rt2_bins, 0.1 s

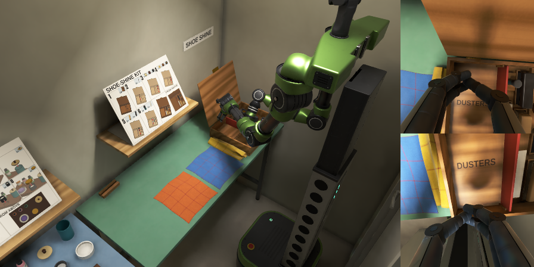R 408 -97 979, 0 1 -100, 2 -100 -1, 0, tips 0 -1 142, 12 1 145, -12 1 145. L 607 -95 977, 34 0 -94, 2 -100 0, 0, tips 0 1 143, 12 -2 146, -12 -2 146. Base. Camera -288 1229 2240, 47 -59 -66, -78 -63 0

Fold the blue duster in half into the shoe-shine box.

0 128 124 121 125 128 128 255 128 123 130 128 132 130 128 132 130 128 125 122 125 128 128 255 128 131 129 128 125 129 128 125 129 128 128 128
